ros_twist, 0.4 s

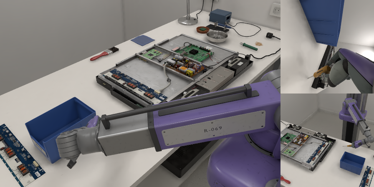R 516 240 912, -26 -76 -60, 94 -33 0, 2, tips 15 30 122, 16 62 122, 7 32 72, -8 29 65, -17 31 58. Camera -45 626 1596, 57 -56 -59, -71 -70 -2

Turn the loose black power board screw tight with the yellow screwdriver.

twist: {linear: {x: 0.034, y: -0.058, z: 0.136}, angular: {x: 0.09, y: -0.02, z: 0.07}}
gripper: {position: 0.000}
thumb: {thumb_x: 0.000, thumb_y: 0.000, thumb_z: 0.000}
index: {index_x: 0.000, index_y: 0.000, index_z: 0.000}
middle: {middle_x: 0.000, middle_y: 0.001, middle_z: -0.003}
ring: {ring_x: 0.000, ring_y: 0.000, ring_z: 0.000}
little: {little_x: 0.000, little_y: 0.000, little_z: 0.000}
